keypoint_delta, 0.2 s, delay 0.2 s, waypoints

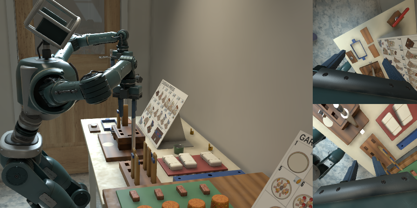R -106 416 1394, 1 100 0, 96 0 -28, 42. L -185 352 2031, 0 100 0, 92 0 -39, 110. Base. Camera 658, 1 26 97, 100 -3 0

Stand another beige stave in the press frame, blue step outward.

R518534428518501526481501468 L500501501499499498500500500 B500500500
